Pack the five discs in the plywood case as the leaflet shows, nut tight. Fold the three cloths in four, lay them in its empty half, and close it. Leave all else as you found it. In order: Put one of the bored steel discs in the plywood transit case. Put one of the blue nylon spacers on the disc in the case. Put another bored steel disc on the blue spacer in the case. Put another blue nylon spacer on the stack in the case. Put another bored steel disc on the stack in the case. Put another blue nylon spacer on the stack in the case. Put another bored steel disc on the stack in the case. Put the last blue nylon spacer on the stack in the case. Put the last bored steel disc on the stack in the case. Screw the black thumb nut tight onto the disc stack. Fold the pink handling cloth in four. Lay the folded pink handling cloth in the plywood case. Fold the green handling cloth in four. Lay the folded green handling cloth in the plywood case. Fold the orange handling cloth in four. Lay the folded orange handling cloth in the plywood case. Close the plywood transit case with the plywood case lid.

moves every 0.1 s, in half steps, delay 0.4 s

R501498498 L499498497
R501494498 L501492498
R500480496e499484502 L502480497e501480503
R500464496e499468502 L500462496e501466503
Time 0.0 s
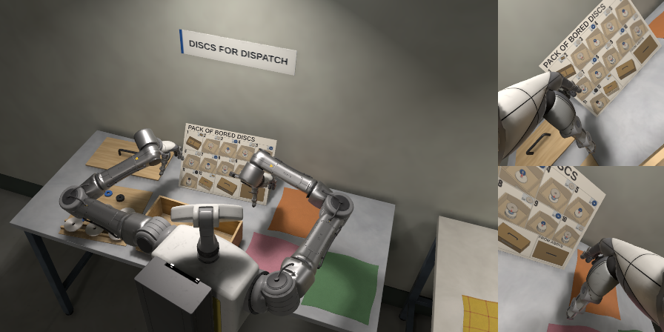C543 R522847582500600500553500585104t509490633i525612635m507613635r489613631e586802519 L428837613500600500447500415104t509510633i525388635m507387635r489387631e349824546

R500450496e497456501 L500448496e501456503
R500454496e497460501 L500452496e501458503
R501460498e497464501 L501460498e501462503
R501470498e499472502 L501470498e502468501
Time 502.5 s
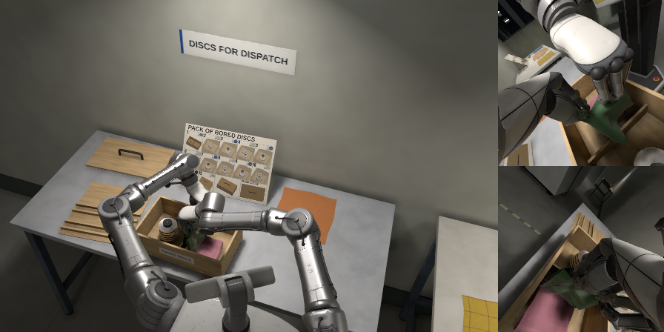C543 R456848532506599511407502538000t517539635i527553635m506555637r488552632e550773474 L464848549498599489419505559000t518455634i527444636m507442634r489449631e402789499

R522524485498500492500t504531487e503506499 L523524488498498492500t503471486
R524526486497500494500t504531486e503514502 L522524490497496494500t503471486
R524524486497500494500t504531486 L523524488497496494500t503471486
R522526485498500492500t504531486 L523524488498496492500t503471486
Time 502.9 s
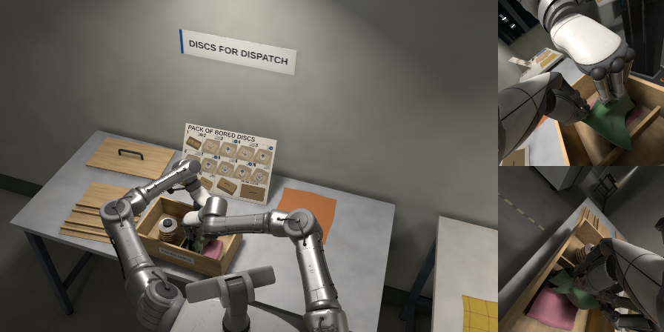C543 R460853529511599510407506537000t517539635i527553635m506555637r488552632e551773474 L469853546503599488419510558000t518455634i527444636m507442634r489449631e402793499

R522526485498502492500t504531486 L523524488498498492500t503471486
R521524487498502492500t504531487 L520524489498498492500t503471486e513516505
R521524487498500492500t504531487 L520524489498496492500t503471486e511518504
R522526485495500493500t504531486 L522522490498496492500t503471486
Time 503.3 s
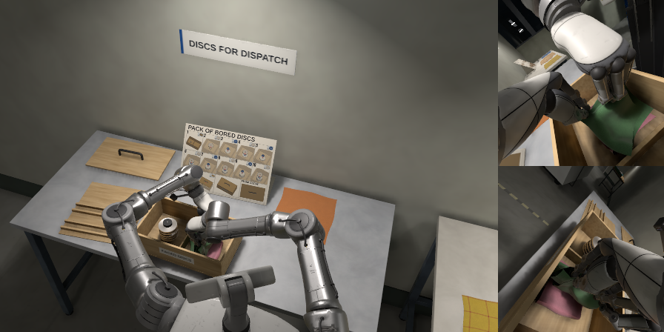C543 R465859527516598508408512537000t517539635i527553635m506554637r488552632e553774474 L474859544509599485418515555000t518455634i527444636m507442634r489449631e403797499

R522526485495500493500t504531486 L523524488497496494500t503471486
R521524487498500492500t504531486 L520526489499496495500t503471486
R521524487498500492500t504531486 L519524490499496495500t503471486
R518522489499500495500t504531487 L517520491499496495500t503471486
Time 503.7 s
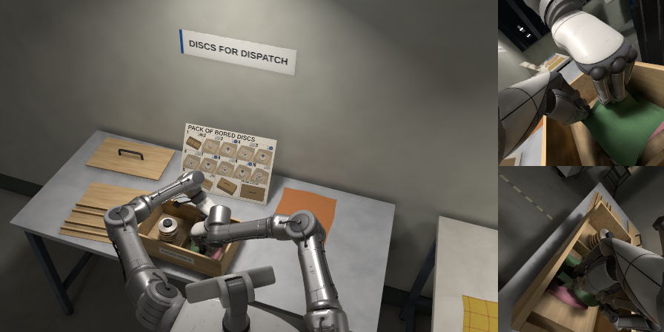C543 R470865525522597506409518537000t517539635i527553635m506554637r488552632e553776474 L479865542515598483418521553000t518455634i527444636m507442634r489449631e404801499

R512516491499500495500t504531487 L514516492498496496500t503471486
R508508493t504531486 L508508493499496497500t503471486
Rt504531486 Lt503471486
R503498495t504531486 L501498498t503471486
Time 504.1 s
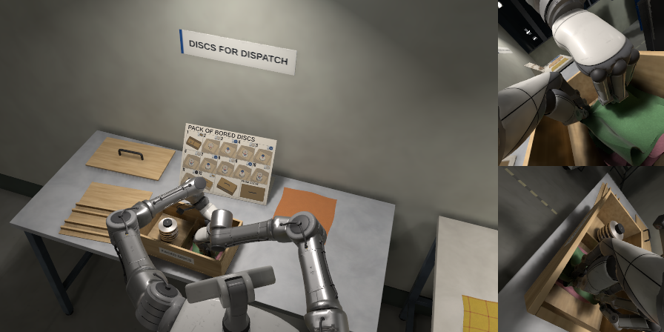C543 R474870524527596504410523537000t517539635i527553635m506554637r488552632e554778474 L483870541519597482417526550000t518455634i527444636m507442634r489449631e405805498

Rt504531487 Lt503471486
Rt504531487 Lt503471486
Rt504531486 Lt503471486
Rt504531486 Lt503471486
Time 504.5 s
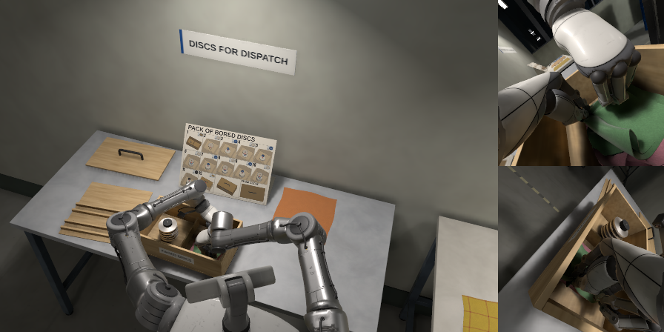C543 R475872523528596504410525537000t517539635i527553635m506554637r488552632e554778474 L484871540521596482417527548000t518455634i527444636m507442634r489449631e404806498

Rt503529488i495489495m500490494r500501500 Lt503474488i494518492m499504498r500498500
R501498498t501515494i497499498m501501497r500508500 L503498499t501489495i497503499m499497500r500491501
R503498499500498500500t499497498i499513500m501511498r500516500 L502498501498500499500t498509499i499490500m500488501r500483501
R504498500t498488499i500515500m500515499r500518501 L503498502498498499500t497517500i500484499m500485501r500482500
R503496502t497484500i499518500m499515499r500510499 L503496502t497520501i499483498r500487500
R502494501t498490501i499511501m500510500r500507499 L502494501500496500500t498512501i499490499r500493499
R500492500499500502500i499505501r500504499 L498492499501496503500t499503500i499497500
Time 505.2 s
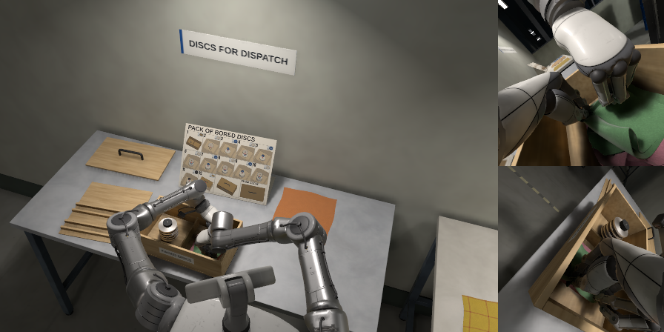C543 R475872523528596504410525537000t517541634i526556635m507557636r488557632e554778474 L484871541521596482417527548000t518455634i526442637m506440634r489443632e405807498

R498488499501500503500t500500501m500501501 L497490498500496504500
R498484499501502505500i500499500e500492500 L497484498501496505500i500501500r500499500
R498478496503500506500t500501500e510490499 L494476499503496506500
R496470495504500509500e513492501 L490468501504498509500
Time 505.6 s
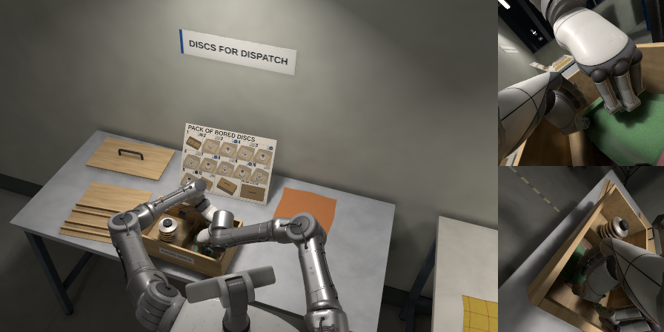C543 R476871524528596504410525536030t515527634i525574635m506573635r488571631e554779474 L484871541522596481416528547030t515473634i525426635m506426635r489427632e405807498

R493462496505500512500e519488499 L485462503504498514500
R493454496504500514500e524484498 L481454505504496514500
R492450493504500514500e522482499 L479448509504496514500
R491446492505500512500 L476446509504496514500
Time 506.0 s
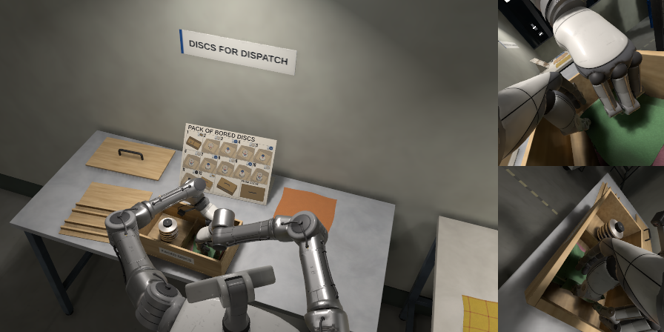C543 R474868524524597505409521536030t515527634i525574636m506574636r488574631e556776474 L483868542518597483413523544030t515472634i525426635m506426635r489426631e403802498

R489446491505500515500 L477444508505496515500
R491450492504500514500 L477448508506496513500e498462503
R495460493503500511500 L484458504503496511500
R496470491502500508500 L489470503502496508500
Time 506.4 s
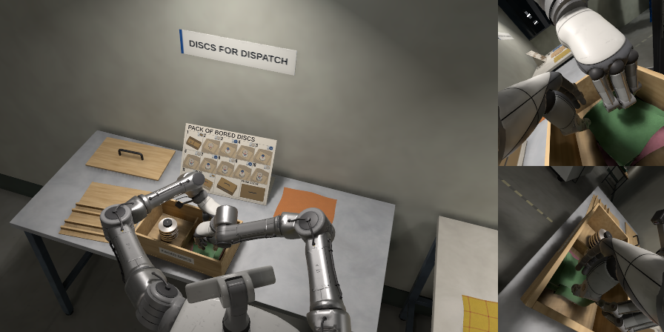C543 R472858524515599508408511537030t515528634i525574636m506574636r488574631e561771474 L478858544508599486410513543030t515472634i525426635m506426635r489426631e400794498

R497478494503500506500 L492478502503498506500
R499488495501500505500 L496486500501498505500
hold
R502498497
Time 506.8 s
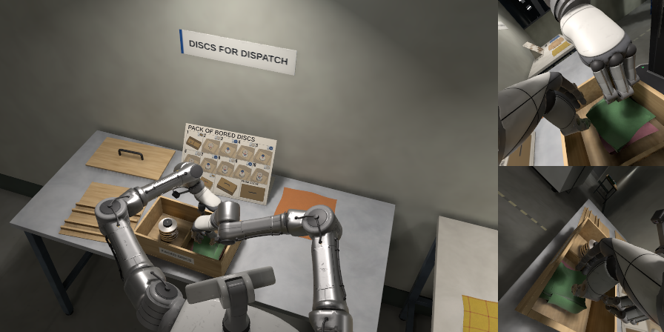C543 R470849523507599511407502537030t515528634i525574636m506574636r488574631e566768473 L473849546500599489408504540030t515472634i525426635m506426635r489426631e398787497

hold
hold
hold
hold
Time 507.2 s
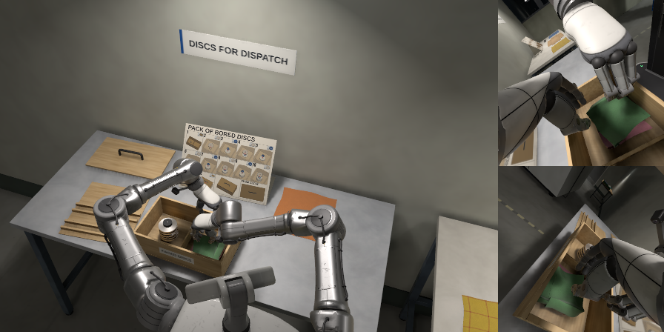C543 R469847523503599511407499537030t515528634i525574636m506574636r488574631e568768473 L472847546497599490408501539030t515472634i525426635m506426635r489426631e398786497

R505498496 L503498495
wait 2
L502496497
hold
R502498497t500499500i500501500m500501500r500501500
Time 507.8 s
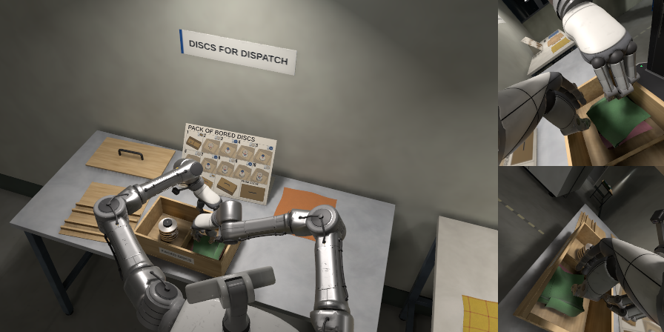C543 R470847523504599511407499537030t515528634i525574636m506574636r488574631e568768473 L472847546497599490408501539030t515472634i525426635m506426635r489426631e398786497

R515492490500502500500t500498500i500502500m500502500r500502500
R532486484500504500500
R558478476499508502500e554482490
R577474470496510502500e575474481
R592474472496514502500
R599478481495518501500
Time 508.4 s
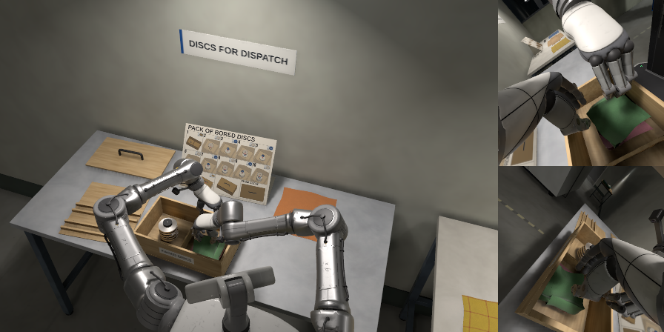C543 R472845521504599511408499538033t515526634i525575636m506575636r488576631e572767473 L472847546497599490408501539030t515472634i525426635m506426635r489426631e398786497

R602486494495524501500
R604494507495528501500
R608500513496530502500
R608500516496532502500e569504464
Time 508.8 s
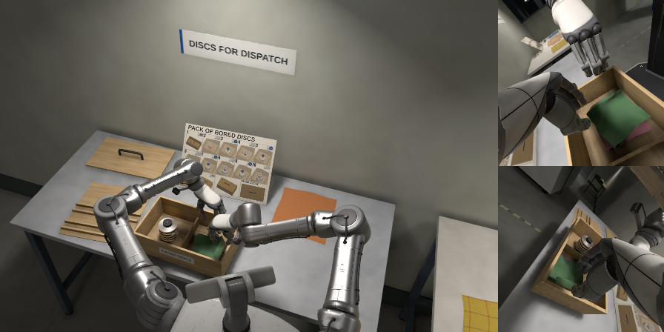C543 R491840517503600509412498548033t514526634i525576636m506576636r488576631e590763468 L472847546497599490408501539030t515472634i525426635m506426635r489426631e398786497

R607500518496532502500e559502465
R607500518495530501500e552500465
R606502517496530502500e551500463
R605502519497532501500e545504466
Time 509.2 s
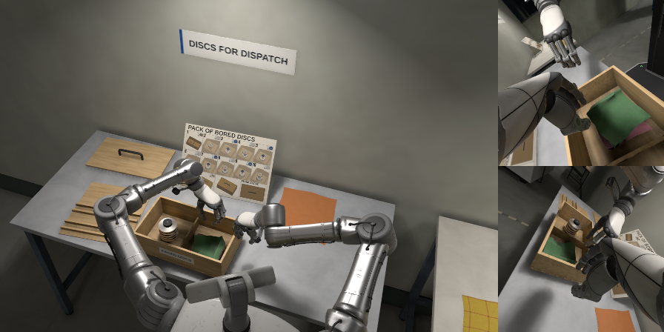C543 R513840520502600506425498566033t514526634i525576636m506576636r488576631e607765461 L472847546497599490408501539030t515472634i525426635m506426635r489426631e398786497

R600502523497532501500
R596502525496532502500
R588506527497534501500
R582508531500534500500
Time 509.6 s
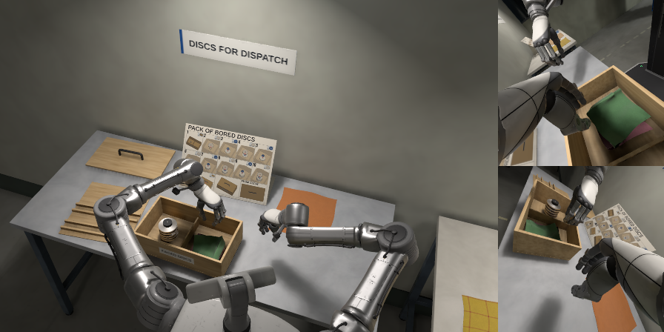C543 R535841525501600502442499581033t514526634i525576636m506576636r488576631e619765452 L472847546497599490408501539030t515472634i525426635m506426635r489426631e398786497

R577510535501536498500
R570512538500538500500e502514501
R567512541501538498500
R563512543501538498500
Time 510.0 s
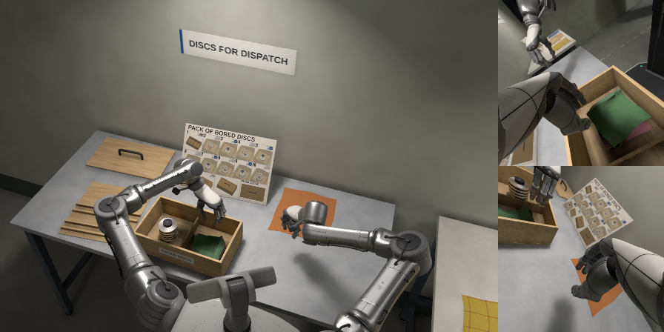C543 R554842531500600500463500593033t514526634i525576636m506576636r488576631e626768447 L472847546497599490408501539030t515472634i525426635m506426635r489426631e398786497

R563514543501538498500
R561514542503538499500
R559514541503536499500
R554512538501532498500e478516522
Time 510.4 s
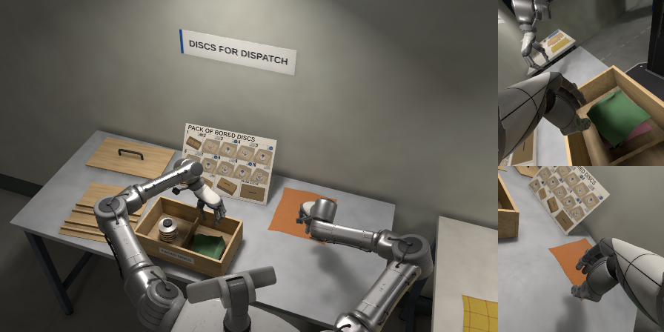C543 R569845541500600499491501600033t514526634i525576636m506576636r488576631e626771447 L472847546497599490408501539030t515472634i525426635m506426635r489426631e398786497

R545510530501526498500
R530504520503520499500
R516502509
hold
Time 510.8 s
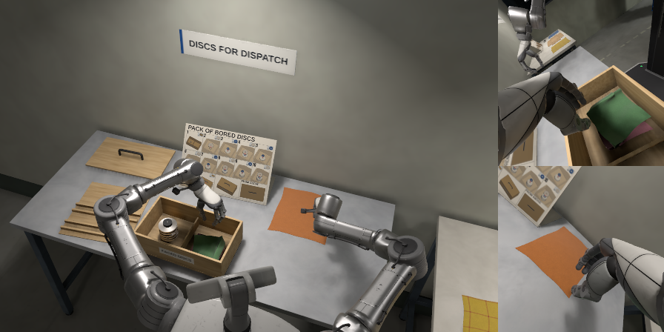C543 R581848550500600499517501599033t514526634i525576636m506576636r488576631e623775450 L472847546497599490408501539030t515472634i525426635m506426635r489426631e398786497

hold
hold
hold
L506504494t500501500i500499500m500499500r500499500
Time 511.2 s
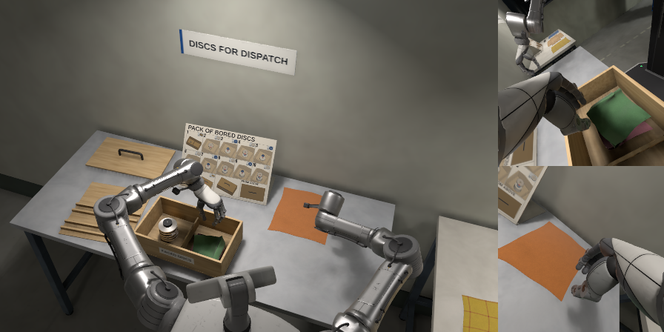C543 R586849553500600500525500597033t514526634i525576636m506576636r488576631e622776451 L472847546497599490408501539030t515472634i525426635m506426635r489426631e398786497

L512510491503498499500
L521516484504496500500r500499500
L525522480505496499500t500501500
L528528479505496499500
L527532481505496499500
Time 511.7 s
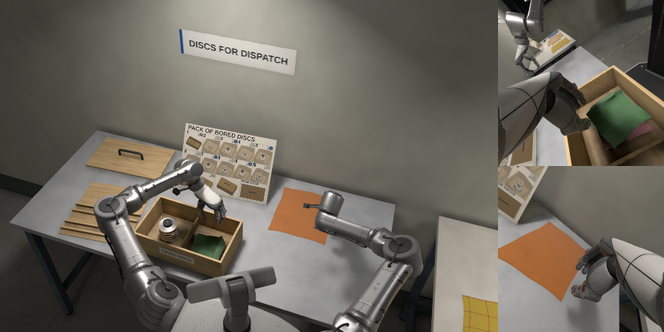C543 R585849553500600501525499597033t514526634i525576636m506576636r488576631e622776452 L473847546497599490408501539031t515473634i525426635m506426635r489425631e398786497

L525534484504496498500
L520536486503496499500
L512540491503498499500
L507542492e510522503
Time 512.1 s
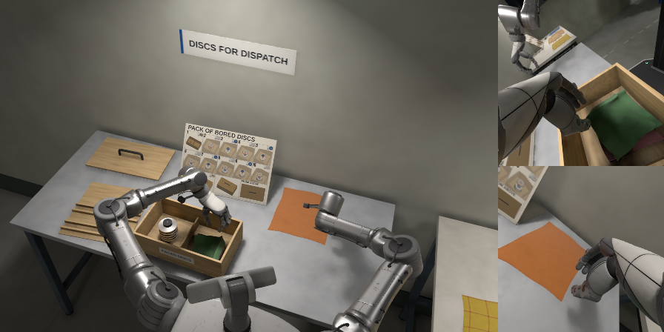C543 R585849553500600501525499597033t514526634i525576636m506576636r488576631e622776452 L479854542497600494407500536032t515474634i525426635m506425635r489425631e397789496

L503542495e511522504
L502540497e513520505
L505534496
L505520496m500498501
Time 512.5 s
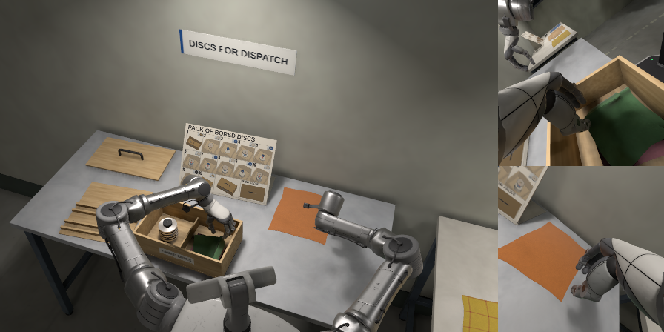C543 R585849553500600501525499597033t514526634i525576636m506576636r488576631e622776452 L482863541498600495406500534032t515474634i525426635m506425635r489425631e398793497

L505510496
R502498497500502500500 Lm500497501
Lm500497500
R501498498500500500500
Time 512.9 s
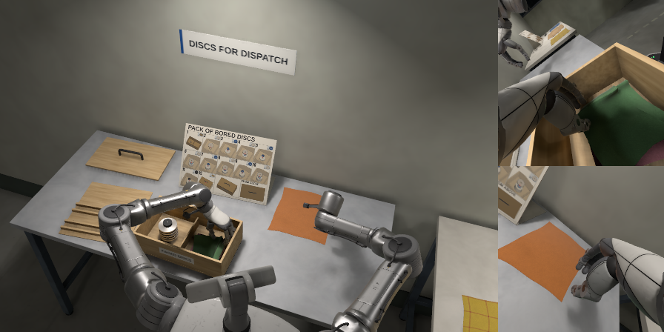C543 R585849553500600500525499597033t514526634i525576636m506576636r488576631e622776452 L482870541499600495406501534031t515474634i525426635m506427635r489425631e399796497

Lm500496500
R502498497 Lt500498500i500501500m500501500r500501500
Lt501495500i500505500m500504500r500505500
hold
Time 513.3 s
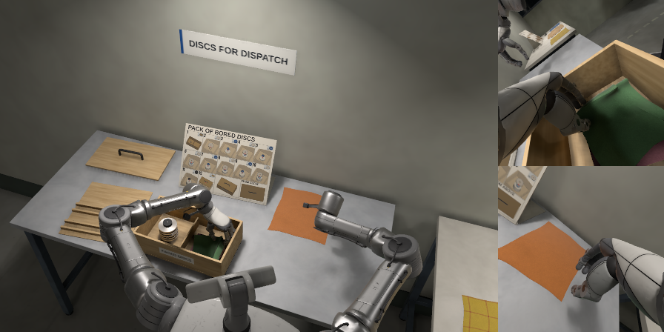C543 R585849554500600500526500597033t514526634i525576636m506576636r488576631e622776452 L482871541499600495406501534031t515474634i525426635m506427635r489425631e399797497

Lt501496500i500505500m500504500r500505500
Lt501496500i500505500m500504500r500505500
Li500505500m500504500r500505500
Lt501496500i500505500m500505500r500505500
Lt501496500i500505500m500505500r500505500
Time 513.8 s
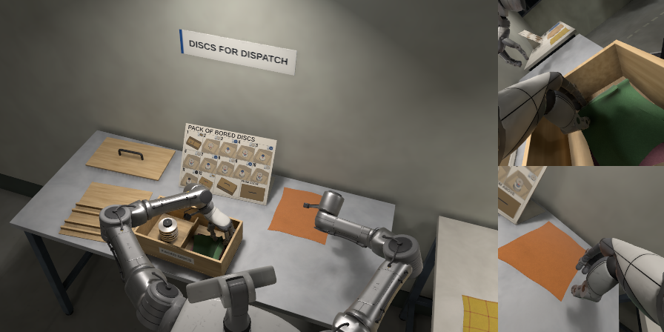C543 R586849553500600500526500597033t514526634i525576636m506576636r488576631e622776452 L482871540499600495406500534022t515469634i525431635m506431635r489430631e399797497

Li500505500m500505500r500505500
Lt501496500i500505500m500505500r500505500
Li500506500m500505500r500505500
Lt501496500i500506500m500505500r500505500
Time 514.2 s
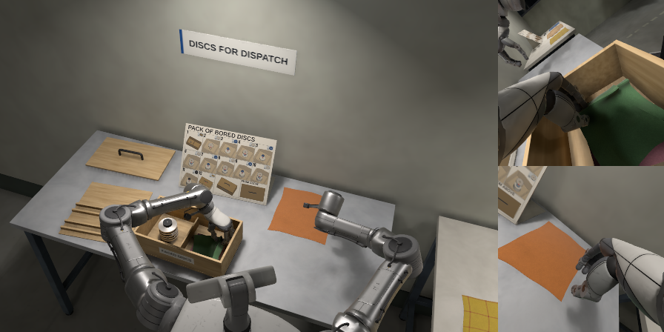C543 R586849553500600500526500597033t514526634i525576636m506576636r488576631e622776452 L482871540498600495406500534011t516464634i525437636m506437635r489436631e399797497

Lt501496500i500506499m500505500r500505500
Lt501495500i500506498m500506499r500505500
Lt501494500r500505500
Lt501493498i499503499m500503498r500503500
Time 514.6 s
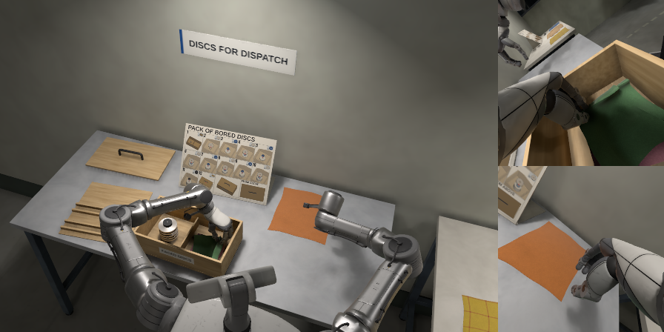C543 R585849553500600500526500597033t514526634i525576636m506576636r488576631e622776452 L482870541498600495406500534002t517461634i525443636m506443636r489443631e399797497

Lt502486496i498507498m500504498
Lt502480493i497511496m499507497
Lt502479493
Lt502479492i496511495
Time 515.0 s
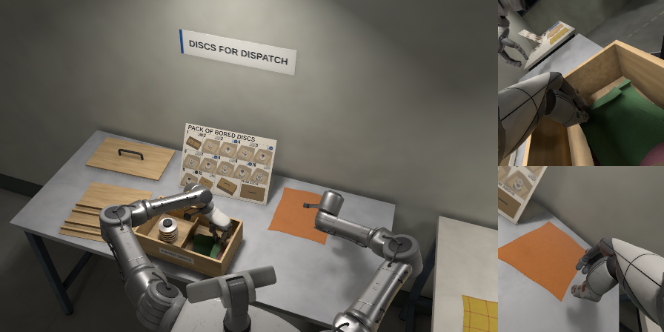C543 R585849553500600500526500597033t514526634i525576636m506576636r488576631e622776452 L482870541498600495406500534000t517461636i526446635m507445636r489449632e399797497

Lt502479492m500507496
Lt502479492
Lt502479492
Lt502479493
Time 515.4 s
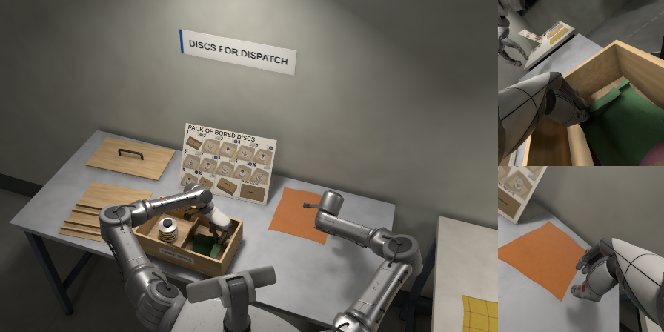C543 R586849553500600500526500597033t514526634i525576636m506576636r488576631e622776452 L482870541498600495406500534000t517460635i526447635m506446636r489449632e399797497

Lt502479493
Lt502479493
Lt502480492
Lt502480492
Lt502480492
Lt502480493
Lt502480493m499508497
Lt502480493
Lt502480492
Lt502479492
Lt502479492
Lt502479493
Lt502479493
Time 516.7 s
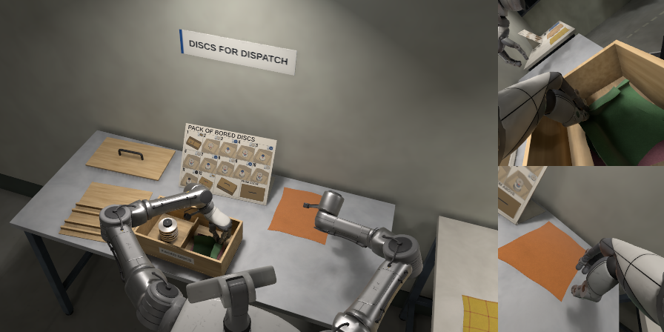C543 R586849553500600500526500597033t514526634i525576636m506576636r488576631e622776452 L482870540498600495406500534000t517459635i525445636m507446637r489449632e399797497

Lt502479492
Lt502480492
Lt502480492i497513495
Lt502480492
Lt502479492
Lt502479492
Lt502478492
Lt502478492
Lt502478492
Lt502479492
Lt502479492
Lt502478492
Lt502478492
Lt502478492
Lt502478492
Lt502478492
Lt502478492
Lt502478492
Lt502478492
Lt502478492
Lt502478492
Lt502478492
Lt502478492
Lt502478492
Lt502478492
Lt502478492
Lt502478492
Lt502478492
Lt502478492
Lt502478492
Lt502478492
Lt502478492
Lt502478492
Lt502478492
Lt502478492
Lt502478492
L499498497499500497500t502478492
L502498497498500496500t502478492
L502498497497500494500t502478492
L502496497497500489500t502478492
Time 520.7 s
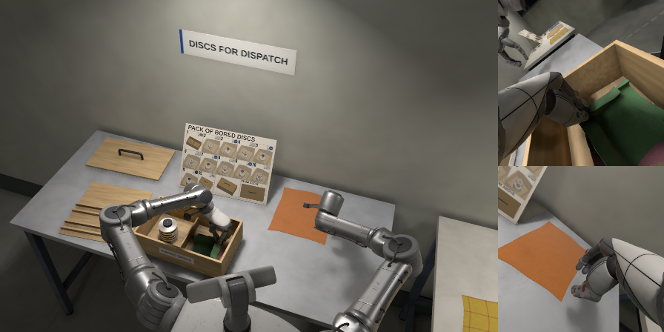C543 R586849553500600500526500597033t514526634i525576636m506576636r488576631e622776452 L482870541498600495406500534000t517460635i526447635m507447636r489449632e399797497

L501496498496500486500t502478492
L501498498495500488500t502479492
L502498497495500488500t502479492
L502498497495500488500t502478492
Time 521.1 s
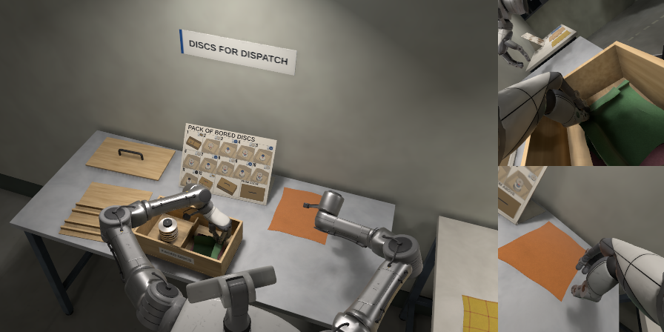C543 R586849553500600500526500597033t514526634i525576636m506576636r488576631e622776452 L483870540504600493406506534000t517460635i526447635m507447636r489449632e399798496

L502500497496500486500t502478492
L504498498496500486500t502479492
L505500496495500488500t502479492
L505500496495500488500t502479492
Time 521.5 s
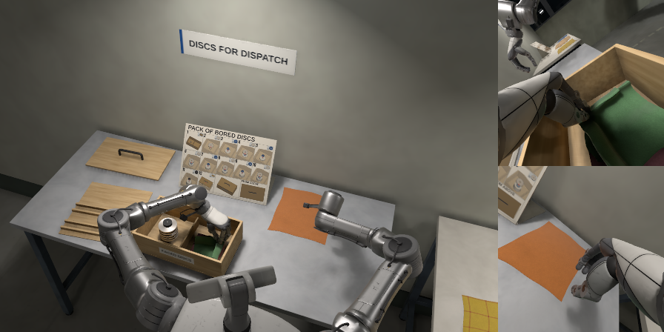C543 R586849553500600500526500597033t514526634i525576636m506576636r488576631e622776452 L483870540513599490407515534000t517460635i526447635m507447636r489449632e398801495

L505502496495500488500t502479492
L507502495495500485500t502479492
L507500495495500485500t502479492
L507502495495500488500t502479492
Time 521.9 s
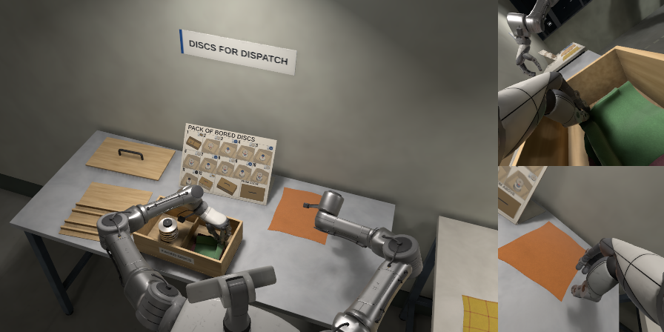C543 R585849553500600500526500597033t514526634i525576636m506576636r488576631e622776452 L484870540522597487409525533000t517460635i526447635m507447636r489449632e397804494

L506502497497500489500t502479492
L507500495495500488500t502479492
L505500496496500491500t502479492
L505500496499500495500t502479492e510504506
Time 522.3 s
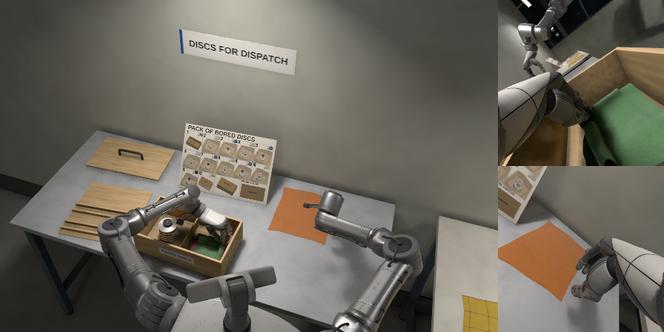C543 R585849553500600500526500597033t514526634i525576636m506576636r488576631e622776452 L486871539531593484412535532000t517460635i526447635m507447636r489449632e398809493

L502500497499500497500t502479492e509500505
Lt502479492
Lt502479492
Lt502479492
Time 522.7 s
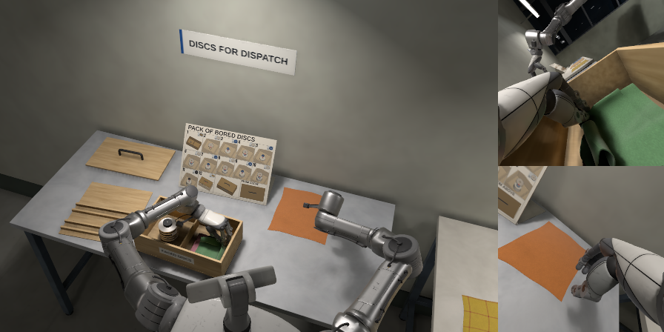C543 R585849553500600500526500597033t514526634i525576636m506576636r488576631e622776452 L487872539538591481415542531000t517460635i526447635m507447637r489449632e398811493

Lt502479493
Lt501486495i497504498m500501497r500495500
Lt500499498i500493500m500491499r500487500
L501496498t499509499i499486501m500490498r500483500
L500494500t498512500i500484501m500487500
L499494502i499488499m500490500r500492500
L499492502t499504500i499496499
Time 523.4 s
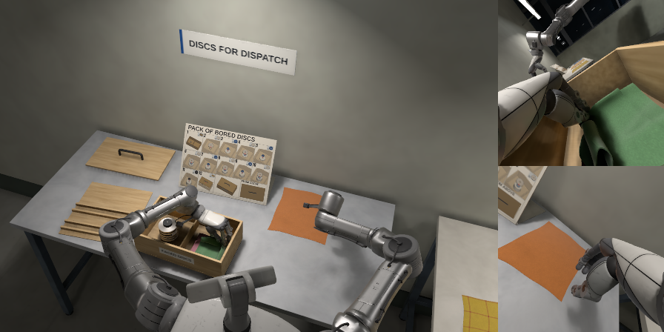C543 R585849553500600500526500597033t514526634i525576636m506576636r488576631e622776452 L487872539538590481415542531000t517459635i526445636m507445636r489446631e398811493

L500488500
L500484500
L497478501501500503500m500498500
L496472502502500504500m500499500
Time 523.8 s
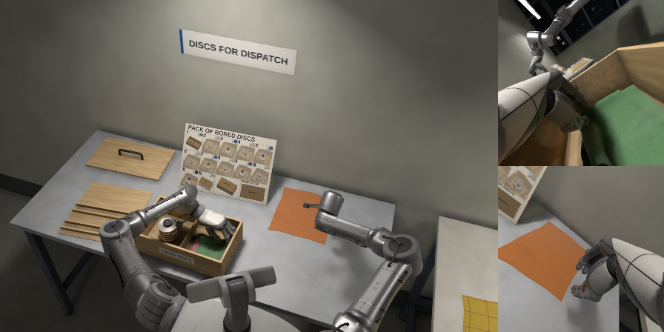C543 R585849553500600500526500597033t514526634i525576636m506576636r488576631e622776452 L487871539538590481415542531022t515469634i525430635m507431635r489430631e398811493

L496464502505500507500m500500501
L498456503505500512500m500501500
L497450505506500517500m500501500
L494448506507500520500
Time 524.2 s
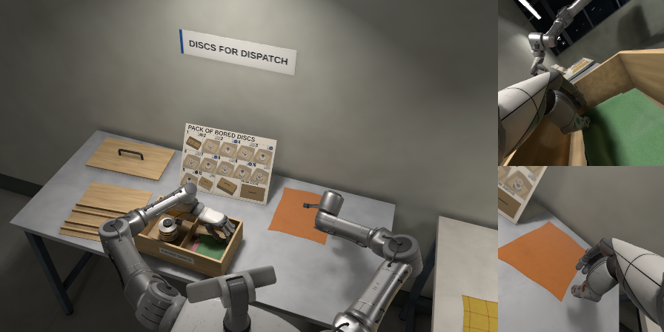C543 R586849553500600500526500597033t514526634i525576636m506576636r488576631e622776452 L486867540537591481414541531024t515470634i525430635m507429635r489429631e398808493

L492444507509500524500t500499500e507444516
L492446507510500527500
L493454505508500526500
L495464504508500523500
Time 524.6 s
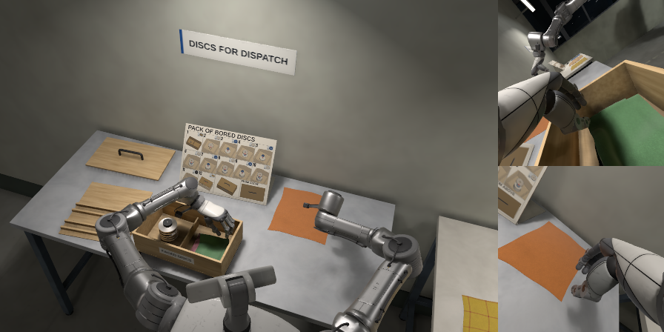C543 R585849553500600500526500597033t514526634i525576636m506576636r488576631e622776452 L485859542528595485411531533024t515470634i525430635m507429635r489429631e396800494

L495476504506500517500
L497484501505500512500
L497492498
L499494497
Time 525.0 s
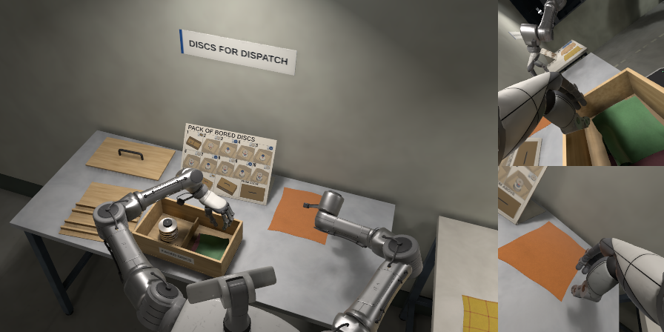C543 R586849553500600500526500597033t514526634i525576636m506576636r488576631e622776452 L482849544510599491407513534023t515469634i525430635m507430635r489429631e397789496

hold
hold
L513498498500494500500t500503500i500498500m500498500r500498500
L524496498502488501500t499505500i500495500m500495500r500495500
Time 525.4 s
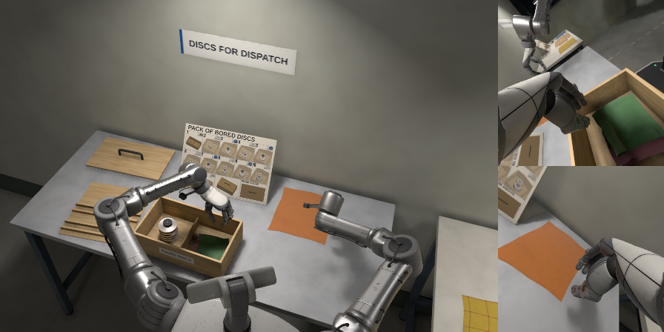C543 R585849553500600500526500597033t514526634i525576636m506576636r488576631e622776452 L481847545503600493406505534023t515469634i525430635m507430635r489429631e397787497

L539494500503480502500
L552492502503472502500
L559490502503466502500e521486512
L563490504505464503500
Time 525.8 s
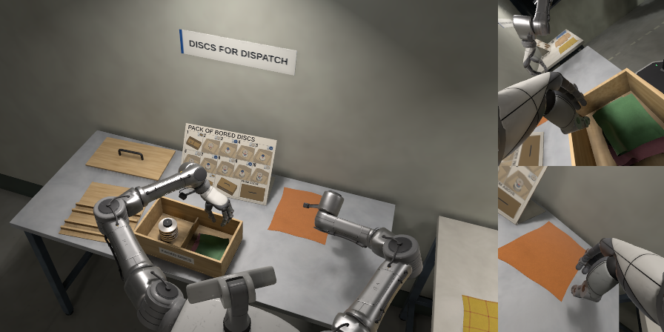C543 R585849553500600500526500597033t514526634i525576636m506576636r488576631e622776452 L482847545503600493405505531025t515470634i525429635m507428635r489428631e398787497

L563490504505464503500
L562492505506466501500
L561494507506464501500
L557496510503464502500
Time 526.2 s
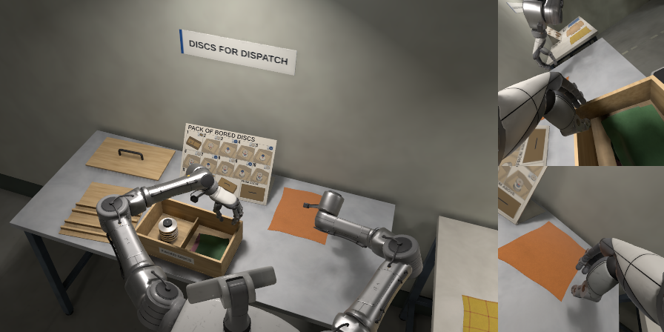C543 R586849553500600500526500597033t514526634i525576636m506576636r488576631e622776452 L493845546502600496401502511032t515473634i525425635m507425635r489424631e401784499

L553498512503464502500
L548500516503464499500
L547502518503464499500
L544504520503464499500
